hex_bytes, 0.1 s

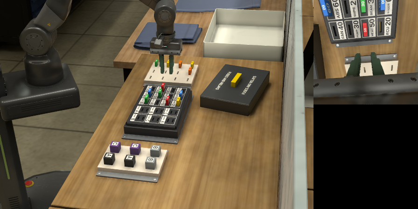R 4 859 1750, 0 100 0, -98 0 22, 22. Base. Camera 963, -2 50 87, 100 4 0

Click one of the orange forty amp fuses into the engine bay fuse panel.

6FE7948057FA807801CD7800800800
